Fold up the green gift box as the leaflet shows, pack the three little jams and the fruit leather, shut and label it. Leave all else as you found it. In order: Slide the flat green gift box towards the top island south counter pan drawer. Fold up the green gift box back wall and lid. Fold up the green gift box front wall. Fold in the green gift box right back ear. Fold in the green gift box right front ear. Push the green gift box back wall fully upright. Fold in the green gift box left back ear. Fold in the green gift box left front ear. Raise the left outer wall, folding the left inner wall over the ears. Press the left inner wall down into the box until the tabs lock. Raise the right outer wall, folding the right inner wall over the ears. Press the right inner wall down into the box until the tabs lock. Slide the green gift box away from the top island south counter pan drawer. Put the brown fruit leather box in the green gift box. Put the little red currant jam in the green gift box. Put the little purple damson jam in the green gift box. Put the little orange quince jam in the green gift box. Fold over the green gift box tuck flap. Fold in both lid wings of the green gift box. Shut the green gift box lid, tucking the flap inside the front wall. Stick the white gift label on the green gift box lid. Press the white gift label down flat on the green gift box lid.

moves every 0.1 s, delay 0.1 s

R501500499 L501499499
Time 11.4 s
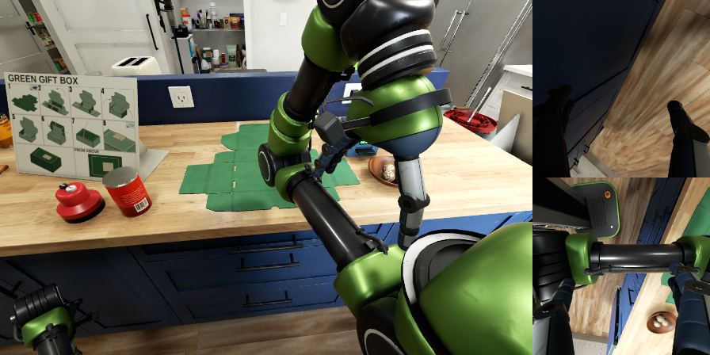C540 R533553301500600500455500589126t500425646i512574647m488574647e512574350 L352701302465588533537545419126t500575645i512426647m488426647e425657237 E474540

L515505497509498504500
L539514493523496509500
L559510489535490514500
L569493486541483516500
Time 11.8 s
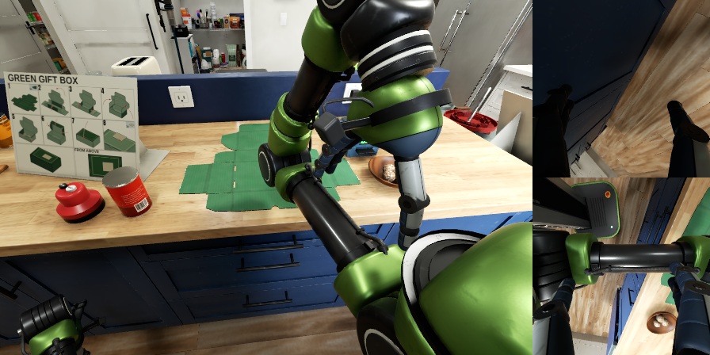C540 R533553301500600500455501589126t500425646i512574647m488574647e512574350 L359704301459580543536558427126t500575645i512426647m488426647e431660231 E474540

L570473488544478511500
L569461491544476504500
L568457496544478494500
L568457500543481485500
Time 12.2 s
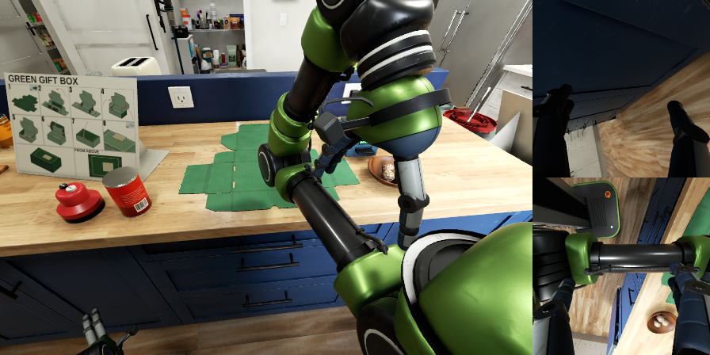C540 R533553301500600500455500589126t500425646i512574647m488574647e511574351 L382696299437547561540588474126t500575645i512426647m488426647e456663201 E474540

L570460504541485475500
L571464506538489468500
L571468507535492462500
L570471507531495457500
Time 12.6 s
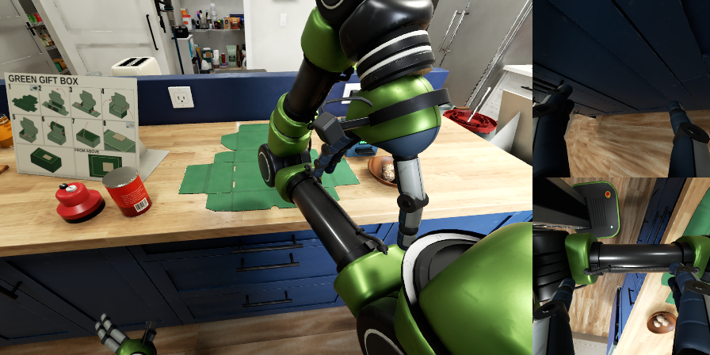C540 R533553301500600500455500589126t500425646i512574647m488574647e511575351 L405682301436534568563574522126t500575645i512426647m488426647e462657181 E474540

L569473507527497454500
L567473506524499452500
L553479504518500461500
L532487502510501476500
